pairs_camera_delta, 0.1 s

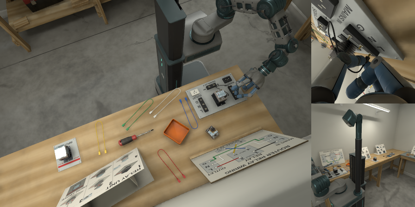R 456 -55 1161, -63 66 40, 50 74 -44, 0, tips 0 -5 155, -24 0 98, 0 14 157, -126 0 136. Base. Camera 1996, -7 -38 -92

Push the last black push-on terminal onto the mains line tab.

position x=+0 y=+2 z=+4 rotation rx=+0.0 ry=-0.1 rz=+0.0 grip=-1 thumb thumb_x=+0 thumb_y=+10 thumb_z=-6 index index_x=+0 index_y=+0 index_z=+0 middle middle_x=+0 middle_y=-13 middle_z=-7 ring ring_x=+0 ring_y=+0 ring_z=+0 | base forward=+0 left=+0 turn_left=+0.0
